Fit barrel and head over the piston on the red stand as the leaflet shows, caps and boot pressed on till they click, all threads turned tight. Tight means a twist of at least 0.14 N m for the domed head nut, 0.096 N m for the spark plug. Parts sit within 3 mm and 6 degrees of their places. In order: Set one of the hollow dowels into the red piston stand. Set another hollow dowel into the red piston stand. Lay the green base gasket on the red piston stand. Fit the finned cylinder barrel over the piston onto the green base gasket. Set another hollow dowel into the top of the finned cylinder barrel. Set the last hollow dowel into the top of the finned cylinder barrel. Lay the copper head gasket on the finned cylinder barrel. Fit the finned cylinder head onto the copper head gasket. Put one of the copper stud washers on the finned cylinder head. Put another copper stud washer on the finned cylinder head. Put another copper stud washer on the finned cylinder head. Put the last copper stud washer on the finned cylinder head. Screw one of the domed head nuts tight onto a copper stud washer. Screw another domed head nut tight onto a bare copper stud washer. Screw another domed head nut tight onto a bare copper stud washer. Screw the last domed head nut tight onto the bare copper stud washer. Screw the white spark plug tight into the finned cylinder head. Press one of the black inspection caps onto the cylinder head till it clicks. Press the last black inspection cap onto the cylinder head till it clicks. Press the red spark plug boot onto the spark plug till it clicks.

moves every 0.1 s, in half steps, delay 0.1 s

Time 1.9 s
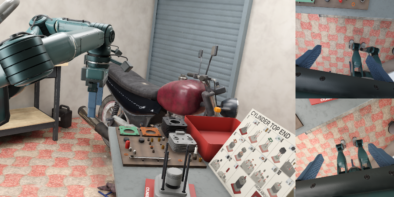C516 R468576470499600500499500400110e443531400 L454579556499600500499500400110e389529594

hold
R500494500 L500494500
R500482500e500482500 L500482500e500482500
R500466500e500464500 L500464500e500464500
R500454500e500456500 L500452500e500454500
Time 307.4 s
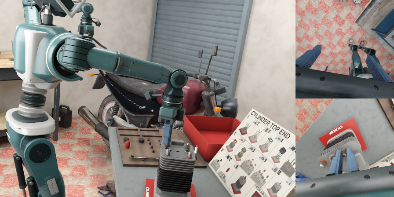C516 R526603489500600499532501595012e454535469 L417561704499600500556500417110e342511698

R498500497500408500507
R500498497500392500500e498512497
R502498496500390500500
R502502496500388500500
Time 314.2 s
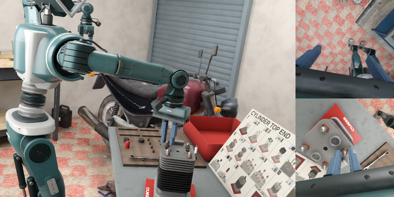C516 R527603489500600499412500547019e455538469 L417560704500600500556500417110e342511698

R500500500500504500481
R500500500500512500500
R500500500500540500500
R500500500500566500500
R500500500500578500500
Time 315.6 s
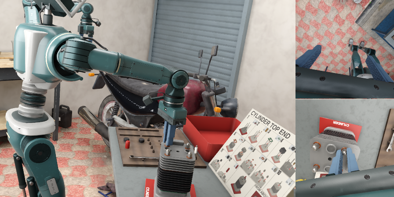C516 R527603489500600500462500592012e455536469 L417561704500600500556500417110e342511698

R500500500500518500500
hold
R500500500500506500500
hold
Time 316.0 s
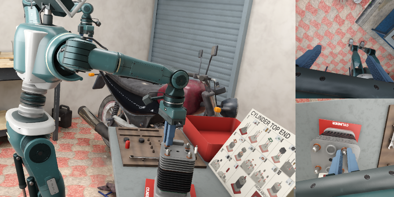C516 R527604489500600500468500595013e455536469 L417561704500600500556500417110e342511698

hold
R500500500500502500511
hold
hold
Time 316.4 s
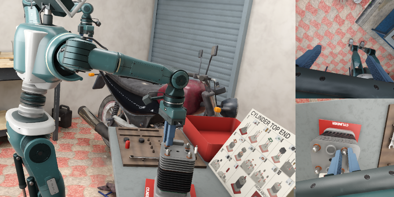C516 R527604489500600500469500595024e455536469 L417561704500600500556500417110e342511698

hold
R501490502
R501472504
R510466520500486500500e511510502
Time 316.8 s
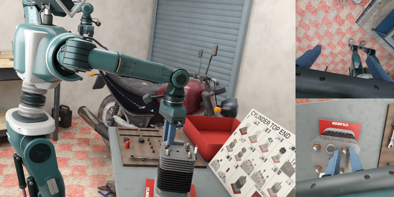C516 R527601489500600500470500595024e455536469 L417560704499600500556500417110e342511698

R527472550500460500500e538526507
R544488572498444501500e562530516
R550506585498440501500e573530525
R547520584500440500500e574538530
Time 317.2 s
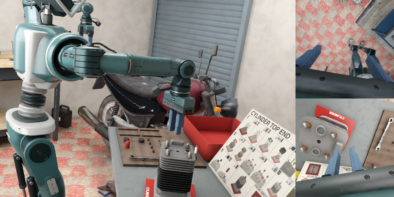C516 R535598503500600499437500578024e467542472 L417561704500600500556500417110e342511698

R543526578500438500500
R542530573500436500500
R544536577500434500500
R545538581500432500500
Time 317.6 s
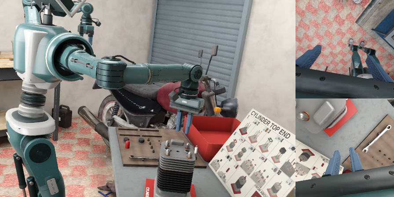C516 R545604521500600499408500539024e481550480 L417560704500600500556500417110e342511698

R546538583500432500500
R548540581500432500500
R547542584502432499500
R546544583502436499500
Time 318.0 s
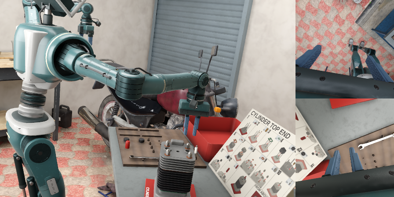C516 R555613539499600500401499488024e494560494 L417561704499600500556500417110e342511698

R549548586500434500500
R547548580499436498500
R539542566499440498500
R527534547500456500500
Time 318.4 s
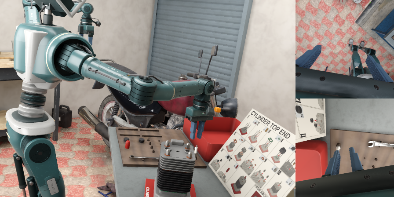C516 R564624556499600499417499444024e504567512 L417561704499600500556500417110e342511698

R517526530502478499500
R509516516
R504508505
hold
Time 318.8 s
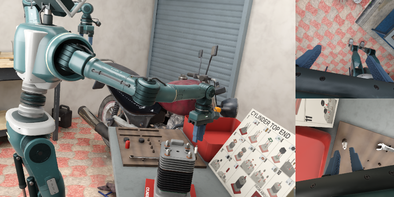C516 R567628560500600500423500436024e505569517 L417561704500600500556500417110e342511698

hold
hold
R500514500500500500503
R498532501
R498552501
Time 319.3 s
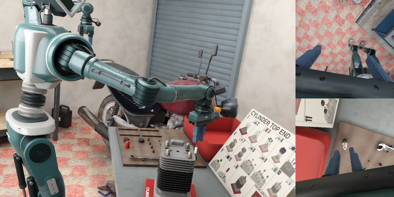C516 R567629560500600500423500436026e505569517 L417561704500600500556500417110e342511698

R500562500
R500550500499500498500
R499534498
R500516500
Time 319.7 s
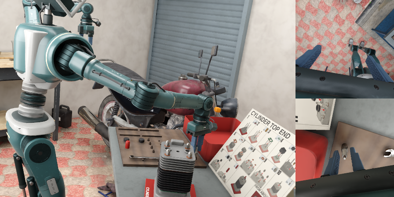C516 R567641560500600499423500436027e505574519 L417561704499600500556500417110e342511698

hold
hold
hold
R500498500500500500473
hold
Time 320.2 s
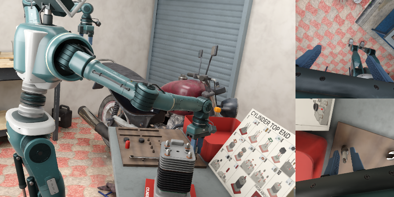C516 R567642560500600499423500436026e505574520 L417561704500600500556500417110e342511698

hold
hold
hold
hold
R499490498
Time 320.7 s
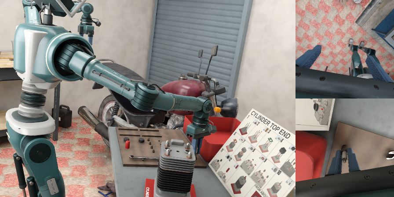C516 R567642560500600499423500436015e505574520 L417561704500600500556500417110e342511698

R499472498
R494450482500496500500
R481434451500490500500
R471428427501486502500
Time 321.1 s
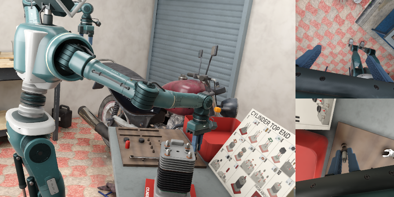C516 R566634558501600499425500434015e503569512 L417561704499600500556500417110e342511698

R465430416501484502500
R463432413498482501500
R463436413498482501500
R463436410501482502500
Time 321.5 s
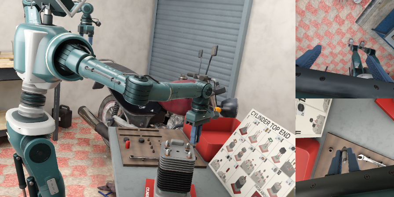C516 R558619539501600499434500425015e494561495 L417561704499600500556500417110e342511698

R462436409501482502500
R463436410498482501500
R465436412498482501500
R463440410501482502500
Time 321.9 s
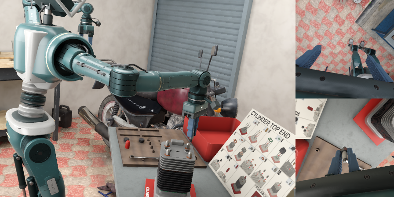C516 R550605519500600500445500417015e483551482 L417560704499600500556500417110e342511698

R463444406501482502500
R459454401498480501500
R458468397498480501500e439470468
R459488401500480500500e440476472
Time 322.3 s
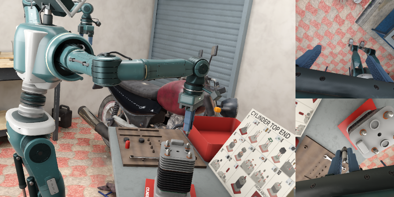C516 R542593498500600500457500410015e469543473 L417561704500600500556500417110e342511698

R463508410500482500500e447478479
R473524430500486500500e462488486
R485530464e482496493
R496524488
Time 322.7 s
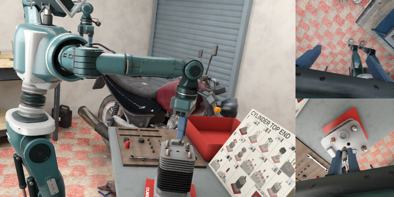C516 R535596481500600500468500405015e460540470 L417560704500600500556500417110e342511698

hold
hold
hold
R500504500500496500500
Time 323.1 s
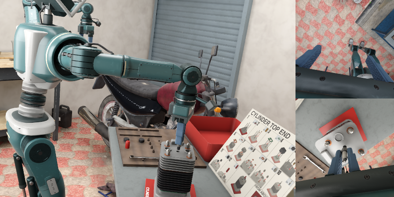C516 R535598480500600500468500405015e460540470 L417561704500600500556500417110e342511698

R498510501500492500500
R498512501
R500510500
R500506500
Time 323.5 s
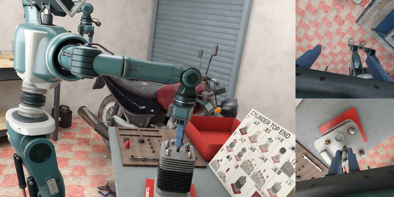C516 R535600480500600500472500404015e460540470 L417561704499600500556500417110e342511698

hold
hold
hold
R500506500
R500512500500508500500
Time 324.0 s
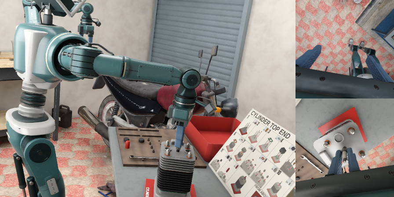C516 R535601480500600500472500404015e460540470 L417561704500600500556500417110e342511698

R500510500500548500500
R500504500500590500500
R500504500500612500500
R500504500500618500500
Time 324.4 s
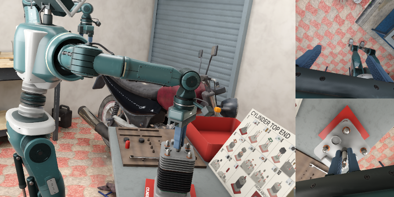C516 R535602480500600500432500426015e460539470 L417561704500600500556500417110e342511698

R500504500501616502500e503504500
R500504500500614500500
R500504500500616500500
R497504500500618500500
